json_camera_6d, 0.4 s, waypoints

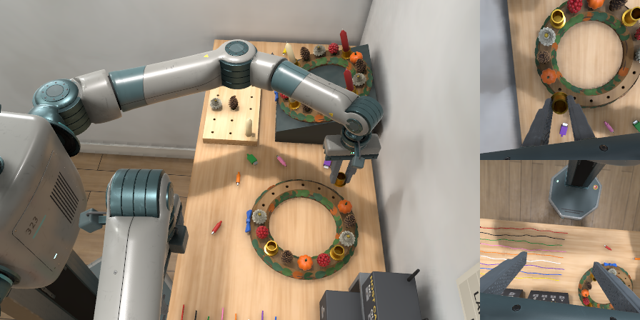R -125 195 735, 0 57 82, 14 -81 57, 128. L 276 49 1132, 1 57 82, -100 4 -2, 29. Base. Camera 1091, -1 -57 -82
{"right": {"position": [-0.125, 0.195, 0.735], "rotation": [-0.990, -0.114, 0.084, 0.141, -0.812, 0.567], "gripper": 0.128}, "left": {"position": [0.276, 0.049, 1.132], "rotation": [0.040, 0.821, -0.570, -0.999, 0.037, -0.017], "gripper": 0.029}, "base": [0.000, 0.000, 0.000]}

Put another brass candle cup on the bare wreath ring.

{"right": {"position": [-0.125, 0.195, 0.735], "rotation": [-0.990, -0.114, 0.083, 0.141, -0.812, 0.566], "gripper": 0.128}, "left": {"position": [0.276, 0.076, 1.168], "rotation": [0.040, 0.821, -0.570, -0.999, 0.037, -0.017], "gripper": 0.000}, "base": [0.000, 0.000, 0.000]}
